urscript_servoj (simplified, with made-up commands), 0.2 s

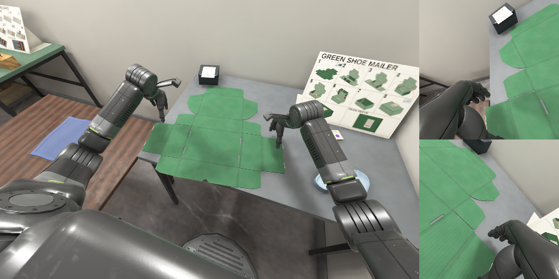R joints 48 9 -39 72 26 -77 15, 590 -71 67, -12 -4 -99, 94 31 -13, 91, tips 15 -7 124, 21 97 127, 4 102 125, -12 102 122, -27 98 106. L joints 33 44 -15 95 32 -92 38, 506 405 122, -14 -8 -99, -88 -44 16, 81, tips 15 0 125, 21 -96 125, 4 -97 125, -12 -97 122, -28 -97 106. Torso joints 320. Base. Head 20 51. Camera 75 29 624, 57 22 -79, 35 -94 -1
right: servoj([0.8459, 0.1654, -0.6774, 1.2493, 0.4619, -1.3390, 0.2704])
right: rq_move(12)
right: set_thumb([0.015, -0.007, 0.124])
right: set_index([0.021, 0.097, 0.127])
right: set_middle([0.004, 0.102, 0.125])
right: set_ring([-0.012, 0.102, 0.122])
right: set_little([-0.027, 0.098, 0.106])
left: servoj([0.5673, 0.7665, -0.2642, 1.6526, 0.5659, -1.6010, 0.6663])
left: rq_move(39)
left: set_thumb([0.015, 0.000, 0.125])
left: set_index([0.021, -0.096, 0.125])
left: set_middle([0.004, -0.097, 0.125])
left: set_ring([-0.012, -0.097, 0.122])
left: set_little([-0.028, -0.097, 0.106])
set_torso([0.320])
set_base([0.000, 0.000, 0.0000])
set_head([0.3577, 0.8884])

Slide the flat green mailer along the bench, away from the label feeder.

right: servoj([0.8315, 0.1623, -0.6816, 1.2287, 0.4536, -1.3078, 0.2665])
right: rq_move(10)
right: set_thumb([0.015, -0.008, 0.124])
right: set_index([0.021, 0.101, 0.125])
right: set_little([-0.028, 0.101, 0.104])
left: servoj([0.5639, 0.6948, -0.3052, 1.5429, 0.4791, -1.5444, 0.7329])
left: rq_move(30)
left: set_thumb([0.015, 0.003, 0.124])
left: set_index([0.021, -0.097, 0.125])
left: set_ring([-0.012, -0.098, 0.122])
left: set_little([-0.028, -0.098, 0.106])
set_base([0.000, 0.000, 0.0001])
set_head([0.3602, 0.8863])
